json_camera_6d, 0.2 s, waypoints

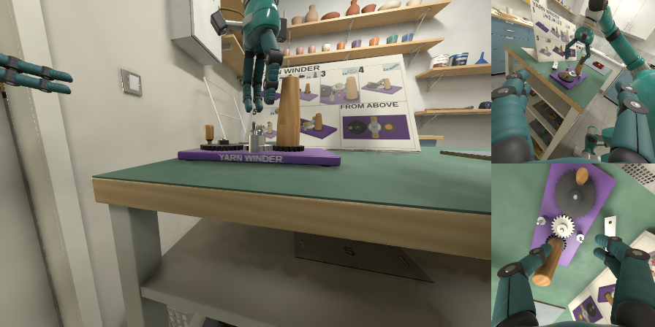R 28 -117 300, 2 98 18, -25 -17 95, 65, tips 0 -42 146, 12 41 147, -12 40 147. L -301 -153 214, 95 2 30, 30 -17 -94, 126, tips 0 75 145, 12 -74 147, -12 -74 147. Base. Camera 44, 0 -98 -18
{"right": {"position": [0.028, -0.117, 0.300], "rotation": [-0.969, 0.060, -0.241, -0.248, -0.171, 0.954], "gripper": 0.065, "thumb": [0.000, -0.042, 0.146], "index": [0.012, 0.041, 0.147], "middle": [-0.012, 0.040, 0.147]}, "left": {"position": [-0.301, -0.153, 0.214], "rotation": [-0.034, -0.986, 0.164, 0.296, -0.166, -0.941], "gripper": 0.126, "thumb": [0.000, 0.075, 0.145], "index": [0.012, -0.074, 0.147], "middle": [-0.012, -0.074, 0.147]}, "base": [0.000, 0.000, 0.000]}

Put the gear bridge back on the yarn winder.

{"right": {"position": [0.028, -0.124, 0.317], "rotation": [-0.999, 0.002, 0.053, 0.051, -0.184, 0.982], "gripper": 0.112, "thumb": [0.000, -0.067, 0.145], "index": [0.012, 0.066, 0.147], "middle": [-0.012, 0.066, 0.147]}, "left": {"position": [-0.301, -0.153, 0.214], "rotation": [-0.034, -0.986, 0.164, 0.296, -0.166, -0.941], "gripper": 0.126, "thumb": [0.000, 0.075, 0.145], "index": [0.012, -0.074, 0.147], "middle": [-0.012, -0.074, 0.147]}, "base": [0.000, 0.000, 0.000]}
